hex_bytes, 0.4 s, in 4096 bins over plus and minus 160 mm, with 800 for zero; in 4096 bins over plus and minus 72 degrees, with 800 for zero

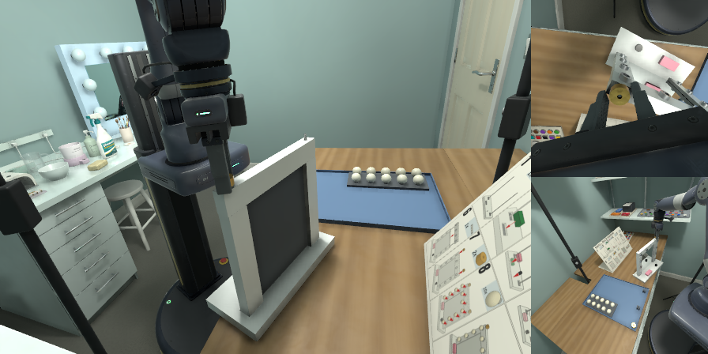R -80 164 358, 0 100 0, -6 0 100, 35. Base. Camera 454, -5 43 90, 99 12 0

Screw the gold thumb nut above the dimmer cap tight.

8037FE7F58057FF2A4AE2800800800
